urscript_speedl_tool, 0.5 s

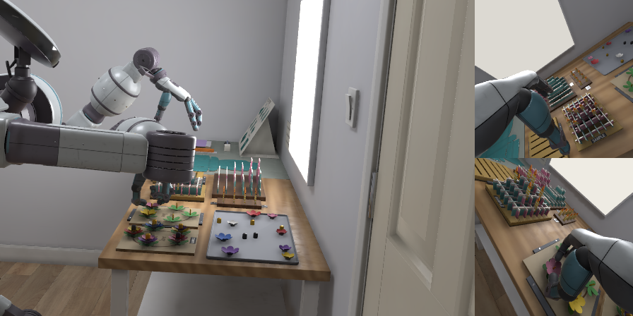R -231 514 1862, 0 100 0, 87 0 49, 19, tips 24 30 133, 25 85 135, 9 54 85. L -199 296 2175, 0 100 0, -100 0 2, 119, tips 21 14 152, 30 -130 154, 6 -130 154. Camera 538, 1 18 98, 100 -7 0

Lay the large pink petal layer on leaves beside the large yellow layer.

speedl(in_tool([0.000, 0.000, 0.000, 0.00, 0.00, 0.00]), a=5) # right
rq_move(197) # right
set_thumb([0.001, -0.012, 0.001]) # right
set_index([-0.001, 0.015, 0.000]) # right
set_middle([0.000, 0.000, 0.008]) # right
speedl(in_tool([0.000, 0.000, 0.000, 0.00, 0.00, 0.00]), a=5) # left
rq_move(0) # left
set_thumb([0.000, 0.000, 0.000]) # left
set_index([0.000, 0.000, 0.000]) # left
set_middle([0.000, 0.000, 0.000]) # left
